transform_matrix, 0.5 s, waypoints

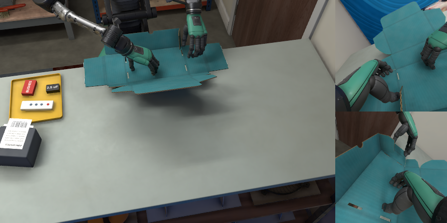R 537 -14 819, -4 -2 -100, 12 99 -3, 60, tips 15 9 125, 21 84 125, 4 84 125, -12 85 122, -28 87 109. L 517 172 859, 15 -24 -96, -99 -10 -14, 61, tips 14 -8 125, 21 -84 125, 4 -84 125, -13 -84 122, -28 -87 109. Base. Camera 1480 -145 1885, -55 14 -82, 23 97 1
right matrix: -0.992 0.120 -0.037 0.537 0.121 0.992 -0.023 -0.014 0.034 -0.028 -0.999 0.819; gripper: 0.060; thumb: 0.015 0.009 0.125; index: 0.021 0.084 0.125; middle: 0.004 0.084 0.125; ring: -0.012 0.085 0.122; little: -0.028 0.087 0.109
left matrix: 0.059 -0.986 0.155 0.517 -0.967 -0.095 -0.236 0.172 0.248 -0.135 -0.959 0.859; gripper: 0.061; thumb: 0.014 -0.008 0.125; index: 0.021 -0.084 0.125; middle: 0.004 -0.084 0.125; ring: -0.013 -0.084 0.122; little: -0.028 -0.087 0.109
base: 0.000 0.000 0.000

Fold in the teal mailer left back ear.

right matrix: -0.991 0.119 -0.057 0.535 0.122 0.991 -0.052 -0.015 0.050 -0.058 -0.997 0.807; gripper: 0.066; index: 0.021 0.085 0.125; middle: 0.004 0.096 0.128; little: -0.028 0.088 0.109
left matrix: 0.004 -1.000 -0.018 0.593 -0.966 0.000 -0.257 0.261 0.257 0.019 -0.966 0.849; gripper: 0.060; thumb: 0.015 -0.009 0.125; ring: -0.012 -0.084 0.122
